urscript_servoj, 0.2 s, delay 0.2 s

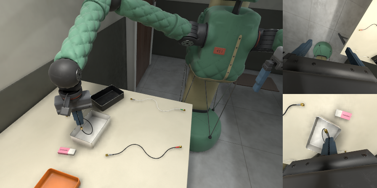R joints -43 125 25 80 120 -72 -25, 812 -664 889, 0 0 -100, 51 -86 0, 2. L joints 113 24 -91 94 -68 97 -108, 737 -36 1084, 0 0 -100, 0 -100 0, 110. Torso joints 474. Camera 1179 -382 1354, -77 -11 -62, -17 98 4
servoj([-0.7542, 2.1861, 0.4327, 1.3950, 2.0888, -1.2625, -0.4349]) # right
rq_move(250) # right
servoj([1.9807, 0.4157, -1.5825, 1.6487, -1.1901, 1.6888, -1.8870]) # left
rq_move(0) # left
set_torso([0.474])

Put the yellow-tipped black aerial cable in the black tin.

servoj([-0.5675, 2.1433, 0.3714, 1.4975, 2.0704, -1.3466, -0.3136]) # right
rq_move(255) # right
servoj([1.9810, 0.4150, -1.5826, 1.6489, -1.1903, 1.6888, -1.8860]) # left
